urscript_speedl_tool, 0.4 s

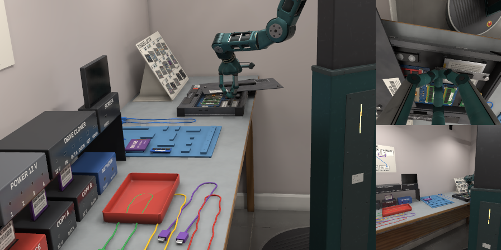R 150 551 2048, -1 100 0, -53 0 -85, 0, tips 0 -7 153, 6 3 152, -6 3 152. Base. Camera 602, -2 31 95, 100 6 0

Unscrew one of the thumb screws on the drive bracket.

speedl(in_tool([0.000, 0.001, 0.001, 0.00, 0.01, 2.01]), a=5)
rq_move(236)
set_thumb([0.000, 0.010, -0.007])
set_index([-0.010, -0.007, -0.010])
set_middle([0.010, -0.007, -0.010])
set_base([0.000, 0.000, 0.000])
